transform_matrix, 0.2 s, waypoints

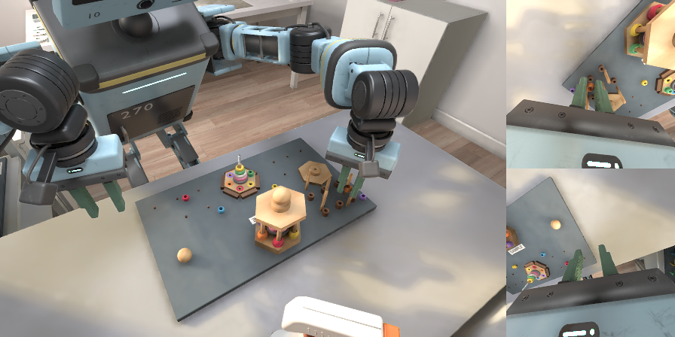R 485 -226 166, 0 0 -100, -35 -94 0, 30. L 681 167 112, 0 0 -100, -91 -40 0, 15. Base. Camera 850 -210 531, -56 44 -71, 62 79 1
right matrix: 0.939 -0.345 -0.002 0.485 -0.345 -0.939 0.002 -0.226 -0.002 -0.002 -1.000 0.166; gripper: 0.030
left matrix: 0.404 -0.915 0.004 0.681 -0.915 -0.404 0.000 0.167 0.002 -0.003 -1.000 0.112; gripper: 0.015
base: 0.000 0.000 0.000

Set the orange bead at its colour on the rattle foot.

right matrix: 0.939 -0.345 -0.001 0.485 -0.345 -0.939 0.002 -0.226 -0.002 -0.001 -1.000 0.167
left matrix: 0.383 -0.924 0.003 0.651 -0.924 -0.383 0.000 0.148 0.001 -0.002 -1.000 0.114; gripper: 0.009
